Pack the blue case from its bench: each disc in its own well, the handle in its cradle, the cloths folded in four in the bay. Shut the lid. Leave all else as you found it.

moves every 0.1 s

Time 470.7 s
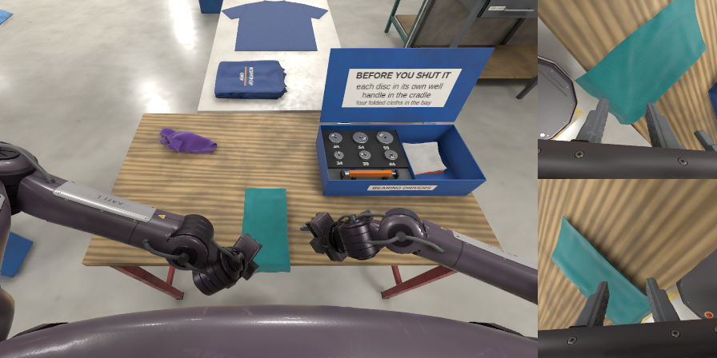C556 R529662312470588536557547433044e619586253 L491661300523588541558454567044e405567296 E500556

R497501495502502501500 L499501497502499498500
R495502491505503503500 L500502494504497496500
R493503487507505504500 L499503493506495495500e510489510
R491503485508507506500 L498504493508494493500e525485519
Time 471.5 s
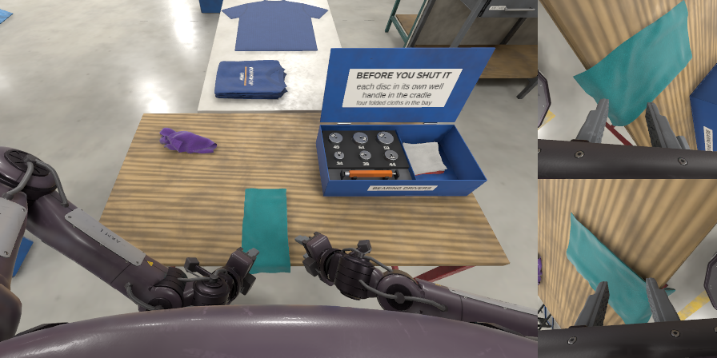C556 R524664305467578553542563435044e620589242 L490664296529578556543438565044e406574294 E500556

R492503488507506505500e491514485 L494503496507495494500e499538478
R492504485509508506500e487519483 L495505496510493492500e509540480
R490505483511509507500 L496506495511492491500e514541478
R490505482512510507500 L497505493511491491500e504541464
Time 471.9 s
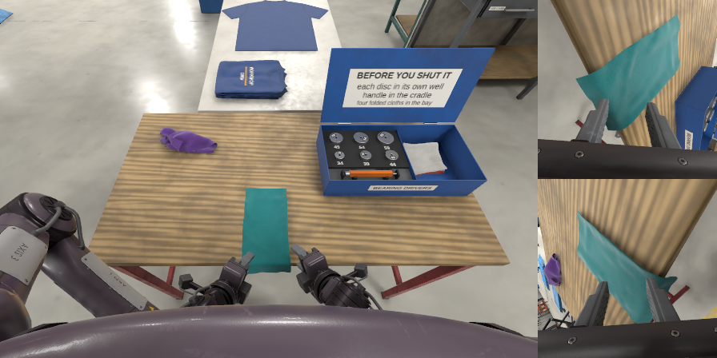C556 R520666299467567566529574440044e614596235 L488666295530567567530426560044e409590285 E500556

R490506482512510507500 L497506493512491491500e491540446
R490508483512509507500 L495508493512492491500e488534439
R490511485513508507500 L495510492513493491500e493528441
R491513488514506507500 L497514492514494492500e502524445
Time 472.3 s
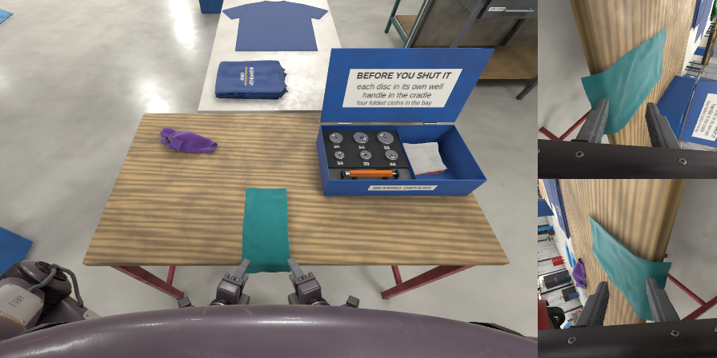C556 R516670292470550581513587452044e604605227 L487669292529550581513414548044e406605262 E500556

R492515491514505507500 L498517492515495493500e510521449
R494517493514504507500 L500517493515496493500e516519453
R495518495512503506500 L501518495513497494500e520516461
R496521498510502503500 L500522498510498496500e523514470
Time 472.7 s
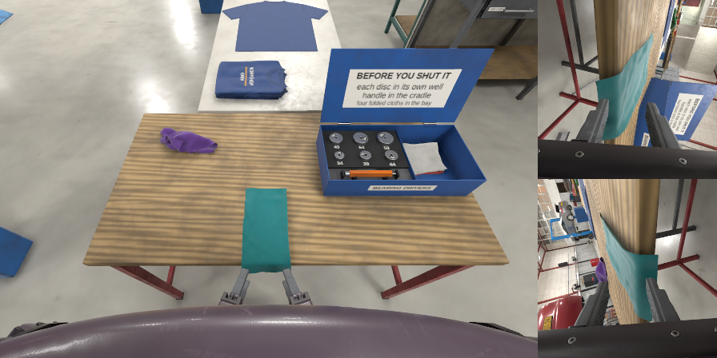C556 R513678289472529591501595470044e591613222 L486678290528528592502404529044e412614242 E500556

R497522502507501501500 L500522501507499498500e521511478
R498519505505500500500 L499519503505500500500e517507484
R499512504503500500500 L499513504503500500500e512504489
R501505502
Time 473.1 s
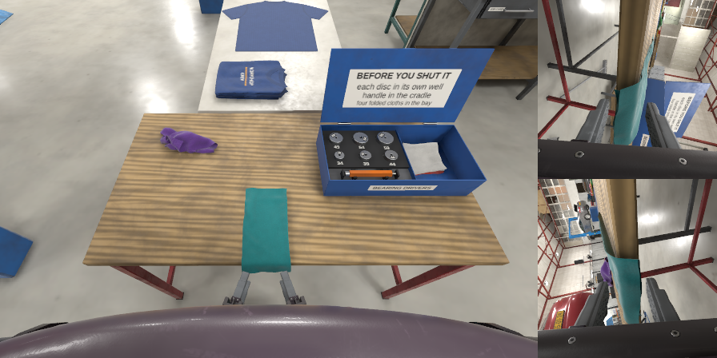C556 R512685291472520594500598479044e581617222 L486686291528520594500402520044e420617234 E500556

R501501500
hold
R500500499
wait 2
R500500500 L501500500
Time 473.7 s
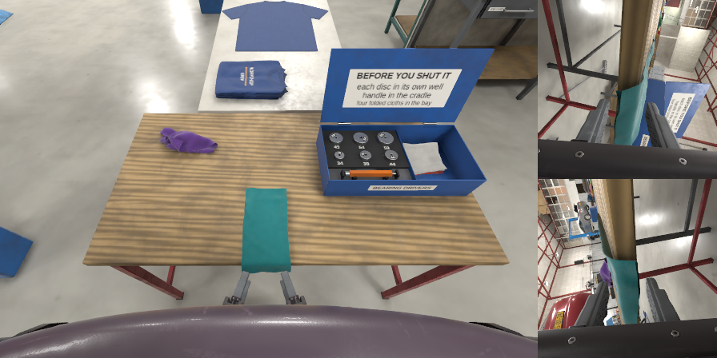C556 R512686291472520594500598479044e581617222 L486686291528520594500402521044e420617234 E500556

L501500501
hold
hold
R500500499
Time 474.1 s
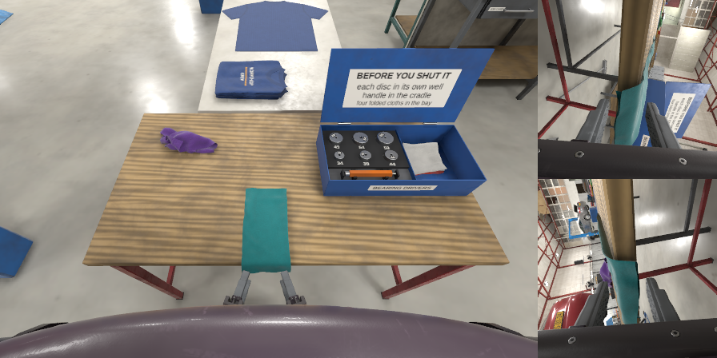C556 R512686291472521594500598479044e581617222 L486686291527520594500402521044e420617234 E500556

R500500499501500500504 L500500499500500500504
R499501501502500500500 L501500501502500500500
R498501503504500500500 L502501503504500500500e510503494
R498502506507500500500 L503502505507500500500e518505490
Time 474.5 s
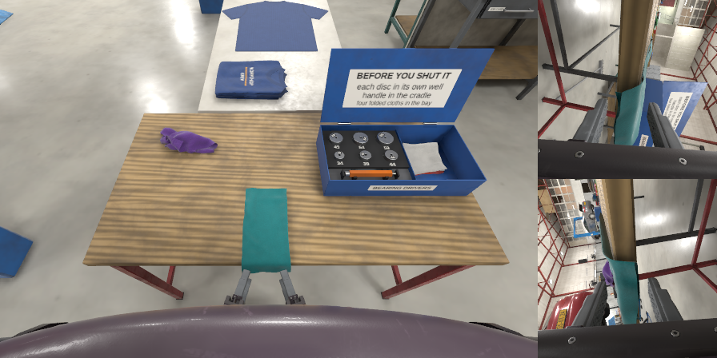C556 R512687292472516595500599483048e578618222 L487686292527516595500401516048e423618233 E500556

R496502507509500500500 L504502506509500500500e525506489
R497502506508500500500e475505498 L504502506508500500500e525505491
R497501505506500500500e480503496 L503501506506500500500e520504494
R498501506503500500500 L501501506e511502497
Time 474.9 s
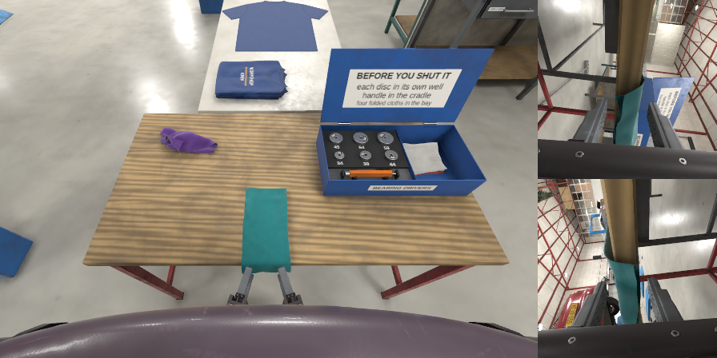C556 R510687295472506596500600494048e568620222 L488687295528505596500400505048e433620229 E500556

R499501508 L500500507501500500500e503501500
R500500509 L500500508e500500501
R500500507 L501500508e499500501
R501500504 L500500505
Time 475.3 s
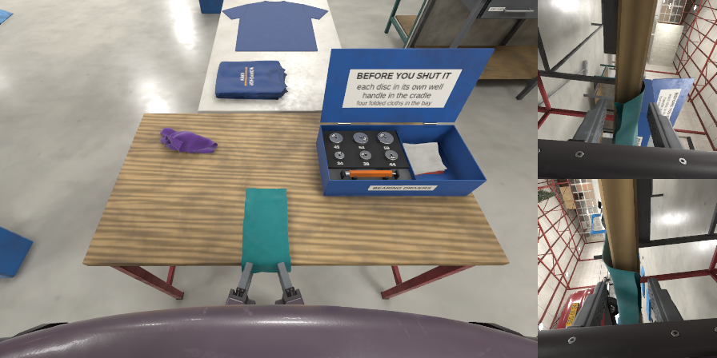C556 R510688298472505596500600494048e567620223 L488688299527505596500400505048e433620229 E500556

hold
R500499500
hold
R500499499 L501499499
R500497499 L501497499
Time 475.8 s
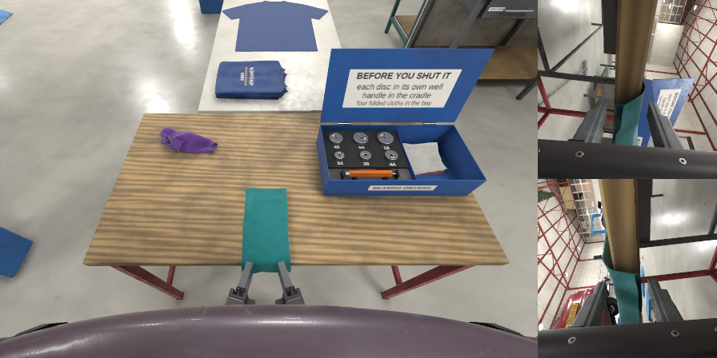C556 R511688299472506596500600494048e568620224 L488687299528505596500400505048e433620229 E500556

R500494499 L500494500
R500493500 L499493500e490498496
R500493499 L500493499e491498493
R500493498 L500493497e493498494
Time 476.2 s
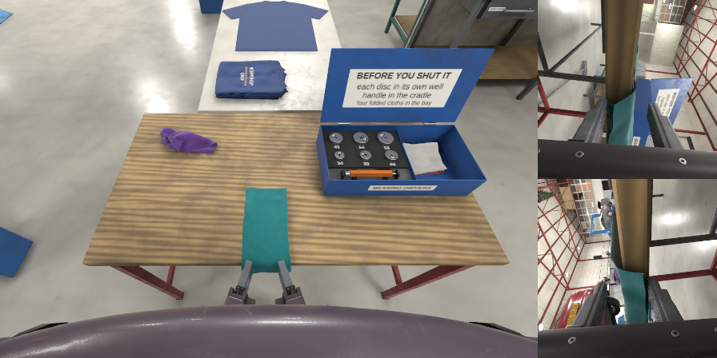C556 R510685299472506596500600494048e571620223 L488684299528505596500400505048e430620228 E500556

R500494496 L500493496e494498495
R500494495 L500493496e494498494
R500494495 L500494496e495498494
R500493497 L500494496e495498494
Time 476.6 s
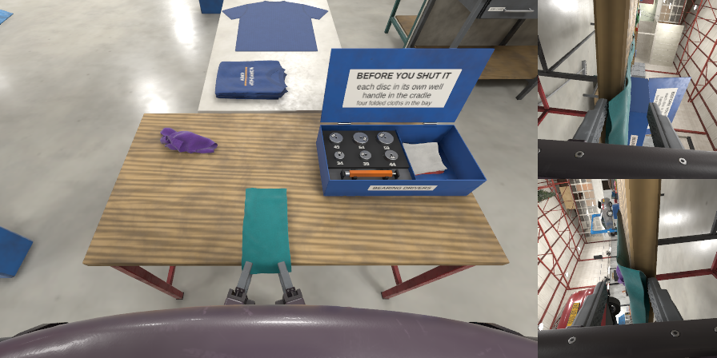C556 R510682297472506596500600494048e573619223 L488682297528505596500400505048e427619226 E500556

R501493498 L500493498e495498495
R500494501 L500494501e495498497
R500495503 L500496503e496499498
R500496505 L500496505
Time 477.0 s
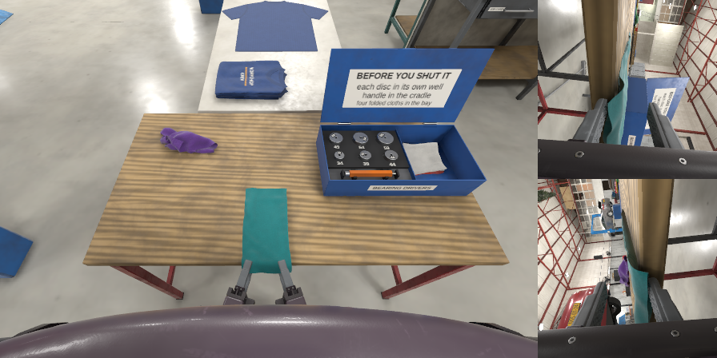C556 R511680298472506596500600494048e576618223 L488680298527505596500400505048e425618224 E500556

R500497505 L500496505
R500498503
hold
hold
hold
